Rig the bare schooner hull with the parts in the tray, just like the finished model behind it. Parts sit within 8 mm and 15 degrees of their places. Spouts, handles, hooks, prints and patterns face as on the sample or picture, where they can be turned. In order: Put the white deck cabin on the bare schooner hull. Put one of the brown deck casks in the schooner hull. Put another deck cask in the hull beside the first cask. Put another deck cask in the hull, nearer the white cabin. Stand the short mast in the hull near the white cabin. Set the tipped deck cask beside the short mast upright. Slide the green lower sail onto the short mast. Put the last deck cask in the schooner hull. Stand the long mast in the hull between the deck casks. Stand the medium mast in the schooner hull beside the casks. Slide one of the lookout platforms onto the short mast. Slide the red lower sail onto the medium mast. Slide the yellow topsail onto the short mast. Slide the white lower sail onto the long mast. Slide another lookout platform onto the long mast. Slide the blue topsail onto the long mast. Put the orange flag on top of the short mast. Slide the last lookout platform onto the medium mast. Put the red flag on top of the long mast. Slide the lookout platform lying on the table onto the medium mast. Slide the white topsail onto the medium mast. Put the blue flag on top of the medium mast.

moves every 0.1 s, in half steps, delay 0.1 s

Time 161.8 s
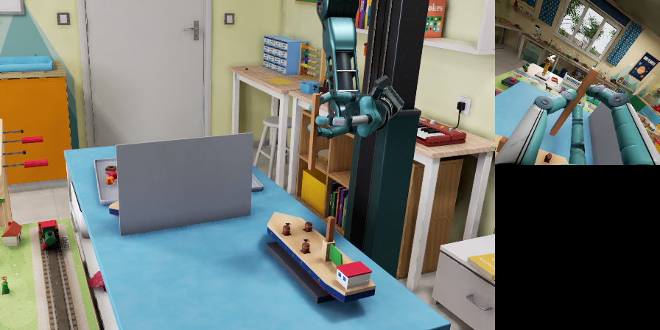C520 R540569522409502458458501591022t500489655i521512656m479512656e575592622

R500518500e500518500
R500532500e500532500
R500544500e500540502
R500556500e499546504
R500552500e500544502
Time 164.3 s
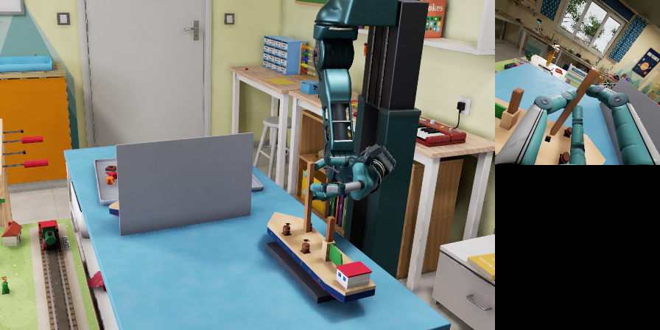C520 R540606522409502458458501591022t500489655i521512656m479512656e575630622

R505524493502514502500
R502518498500508500500
R500512500
R500512502
R500510500
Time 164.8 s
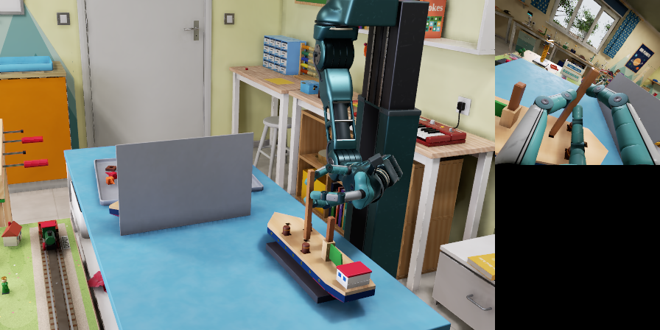C520 R541611521406502465465500594022t500489655i521512656m479512656e576628620

R500510500
R500508500
hold
hold
hold
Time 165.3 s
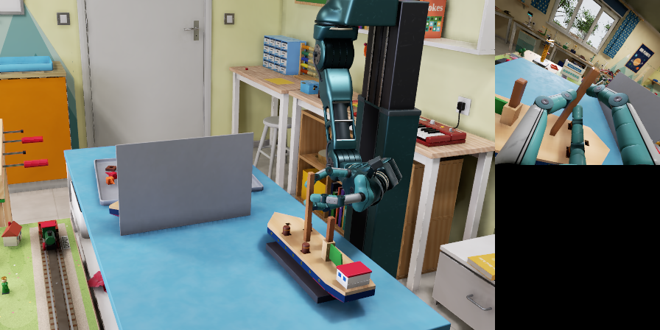C520 R541612521406502465465500594023t500489655i521512656m479512656e576629620

R500510500
R500514500502502500500
R498518500i497498499
R498518498i495497498m503498499
hold
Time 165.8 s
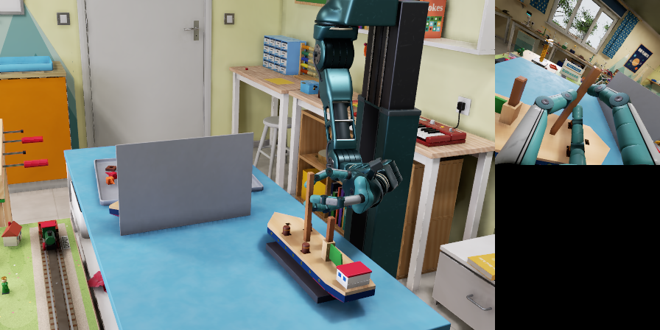C520 R541613521406501466466500594024t500490654i523513657m478512656e576629620

R500508498500500500500
R500504500
hold
hold
R500510500
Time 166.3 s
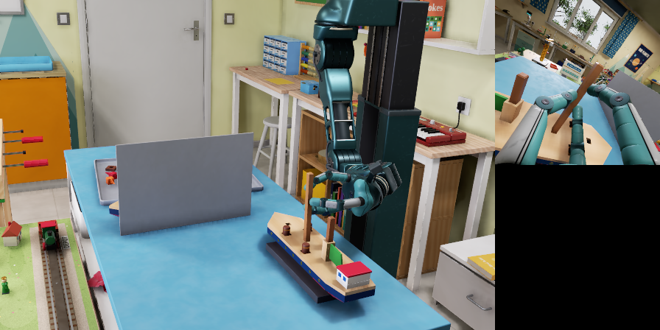C520 R541615521406501466466500594024t500490654i523513657m478513656e576629620

R500518500
R500524500
R498524500
R498518500
hold
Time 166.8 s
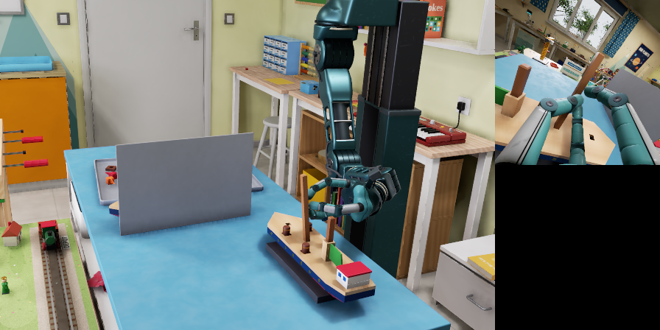C520 R541618521406501466466500594014t500503648i518510655m481511655e576629621

Rm502499500
Rm504498500
hold
hold
R500504500500502500500m503498500
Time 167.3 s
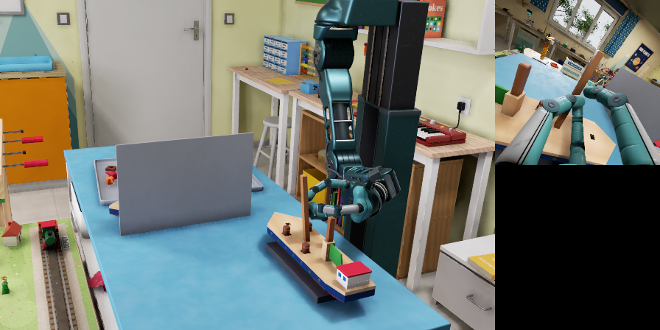C520 R541619521406501466466500594012t500505647i517510655m485509655e576629621

R502508500m504498500
R502510500m504497500
R500508498m505497500
R500506498
hold
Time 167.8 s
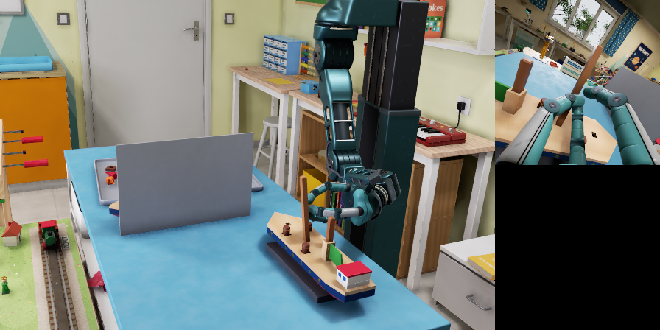C520 R541621521406501467467500594009t500504648i517510655m488507656e576629621

hold
R500506500498500500500
R500512500
R498516500
R498516500500498500500
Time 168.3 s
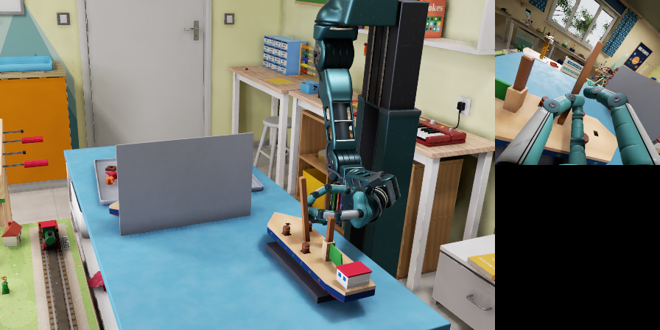C520 R541622521406501467467500594008t500504648i517510655m488507657e576629621

R498516500
R498516500
hold
R500504500
hold
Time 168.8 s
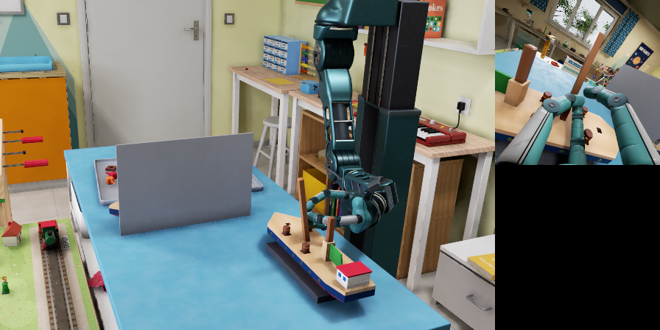C520 R541625521406501466466500594008t500504648i517510655m488507657e576630622

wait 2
R505496503t500492504i489494498m505497496
R510488508t500484505i494496498m500500496
R512482512502500498500t500479505i501500498m495503496
R509478515504498491500t500478503i509505499m490506498
R502480512511496480500t500481500i514508499m486508499
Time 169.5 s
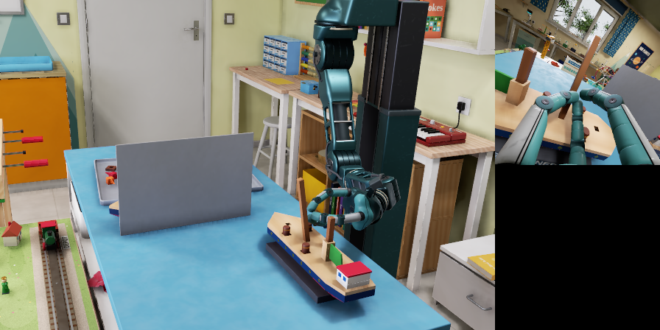C520 R543623523406502466466500594013t500486653i513508653m487508653e576630623

R495484507517496469500t500487499i511507500m489506500
R491486504526494455500t500493500m493504500
R491488504532490443500t500497500
R492488501535486437500
R490488500535486435500
